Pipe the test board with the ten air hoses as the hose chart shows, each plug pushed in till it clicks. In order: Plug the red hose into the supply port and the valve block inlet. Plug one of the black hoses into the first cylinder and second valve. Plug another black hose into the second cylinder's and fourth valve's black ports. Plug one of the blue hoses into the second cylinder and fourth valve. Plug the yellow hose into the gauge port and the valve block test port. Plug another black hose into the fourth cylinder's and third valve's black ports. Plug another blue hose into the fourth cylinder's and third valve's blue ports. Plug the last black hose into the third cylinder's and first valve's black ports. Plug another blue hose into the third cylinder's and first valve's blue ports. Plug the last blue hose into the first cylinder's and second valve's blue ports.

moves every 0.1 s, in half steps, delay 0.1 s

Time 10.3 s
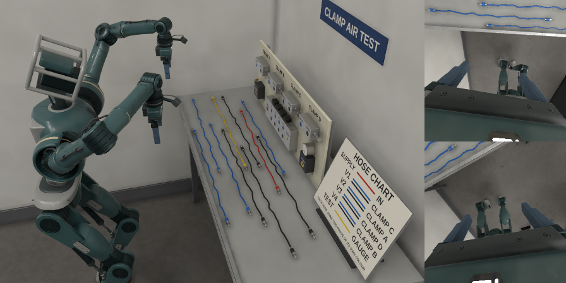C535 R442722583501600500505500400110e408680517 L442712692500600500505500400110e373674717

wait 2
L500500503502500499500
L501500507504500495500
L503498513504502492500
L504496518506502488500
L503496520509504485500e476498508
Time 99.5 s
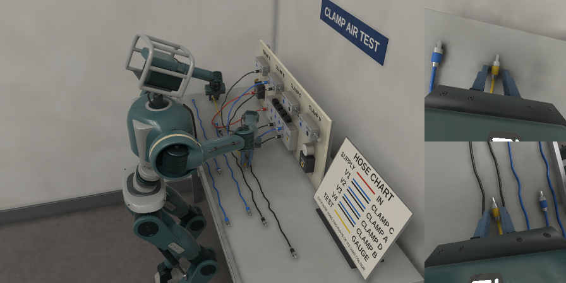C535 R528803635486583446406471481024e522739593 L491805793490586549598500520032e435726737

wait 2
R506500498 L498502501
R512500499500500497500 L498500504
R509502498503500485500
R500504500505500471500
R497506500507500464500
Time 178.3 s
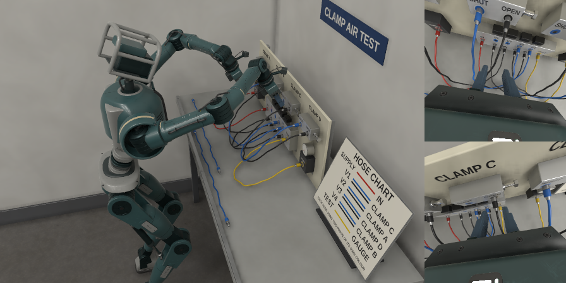C535 R565732651550586511521500402032e500698582 L532738697549587512524500403032e450693742

R451526485498530501500 L458536560500470500500
R451540485500534500500 L450542567500464500500
R449542487500536500500 L447544569500464500500
R448542485498536501500 L447544569500464500500
R448542485500536503500 L447544569500464500500e461514531
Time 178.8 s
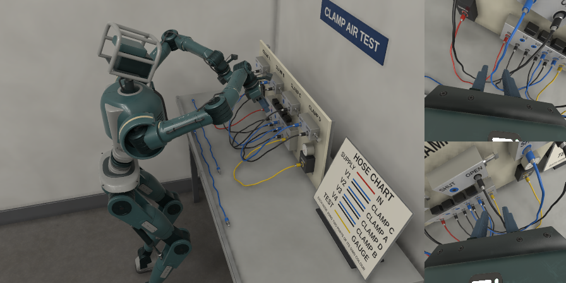C535 R551738647551586497493500400032e499696578 L520748712544587524549500413032e442697751

R449542487501536502500e499498508 L447544569501464502500
R446542486500536500500 L446542567501464502500
R446540486498536501500 L444544569500464500500
R446540486498536501500 L446544567500464500500
R446540486500536500500 L446544567500464500500
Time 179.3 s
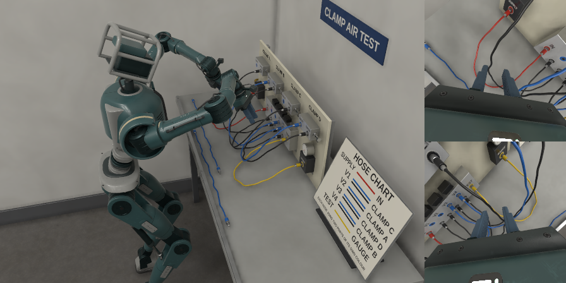C535 R537749643547586480460500408032e499696580 L505760731533587538576499435032e431703759

R446542486501536502500 L446544567501464502500
R447542488501536502500 L446542567501464502500
R447540488498536501500 L445544566500466500500
R446540486498536501500e502508519 L445544566502466499500
R445542487500536500500e496494521 L445544566500464500500
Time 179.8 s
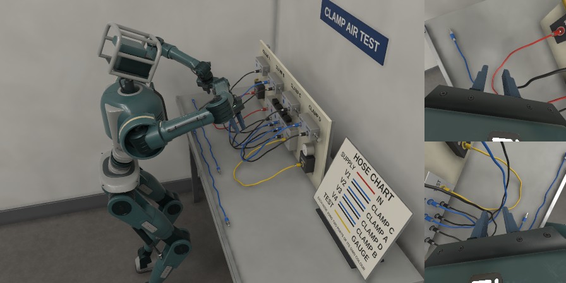C535 R522761639537586466432500427032e501700584 L490772750518587546593500464032e419712765

R445540487500536500500e496496521 L446542565500464500500
R446542489500534500500 L446542565501464502500
R446554489501534502500 L447542562501466502500
R449566489501534502500 L450542559500468500500
R451578490498532501500 L452540555500468500500
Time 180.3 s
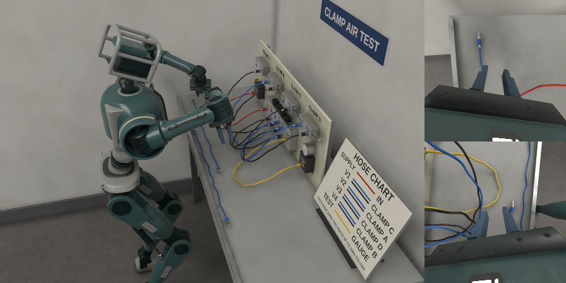C535 R507773636524587456411500454032e501702589 L475785767501587550600500497032e407719768

R454582490498528501500 L455536553502470499500
R464568493500522500500 L465530540502478499500
R474546495502516499500 L475520527500486500500
R488524497 L488510514500492500500
L498502504
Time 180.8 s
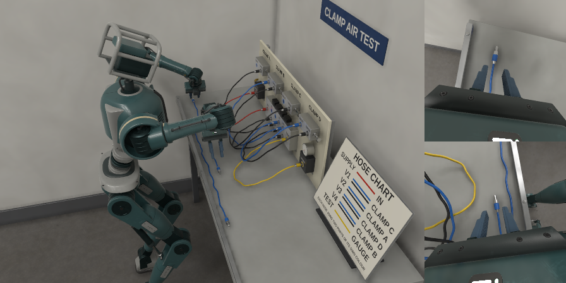C535 R496792634512586451403500476032e503714594 L464794780490587549598500521032e400724769

R500500500
hold
hold
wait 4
R502512493500502500500 L499510511
R506524485500504500500 L497524525500502500500
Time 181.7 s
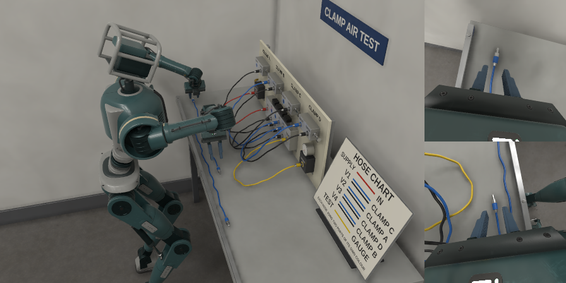C535 R496793634512587452403500476032e503714594 L463794780489587549598500522032e400724769

R507532479498504501500 L493532533
R507536479500504500500 L493536533500502500500
R503534485 L496534524
R502530493e504508495 L499530511e504510499
R502524496 L501524504e504512499
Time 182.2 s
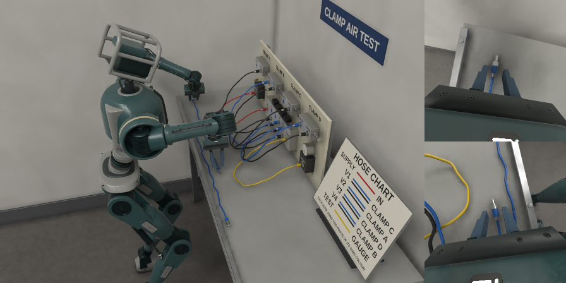C535 R498801629510587451402500480032e504719591 L462802788490587549598500521032e399725769

R500518497 L498520501
R500510500 L500510500500502500500
hold
hold
R500502500 L499502498
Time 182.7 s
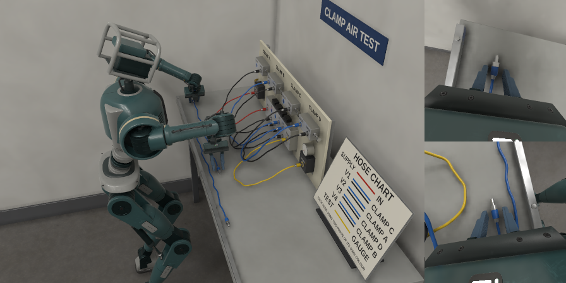C535 R498805629511586451402501480032e504720592 L462805788490586550598499520032e400727769

R501500502500500503468 L499500498498500501468
hold
R498500501
hold
hold
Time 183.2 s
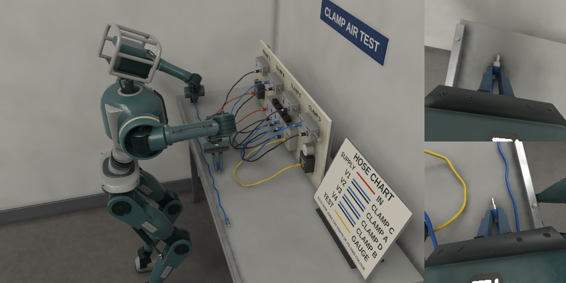C535 R498805629510586451402500480014e504720591 L462805788490587549598500520015e400727769

hold
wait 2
R498486507 L502484493
R497470515 L503466485
R498448524 L506446475
R500432526500498500500 L510430467501502502500
